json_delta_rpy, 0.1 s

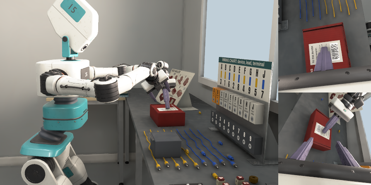R 542 43 194, 29 76 -58, 81 13 58, 80. L 588 187 95, 12 -41 -90, -98 -17 -6, 0. Base. Camera 456 -1409 444, -2 99 -16, 100 3 1

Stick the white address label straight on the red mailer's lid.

{"right": {"position": {"x": 0.0, "y": -0.6, "z": 0.3}}, "left": {"position": {"x": -4.8, "y": -1.1, "z": 5.5}}}
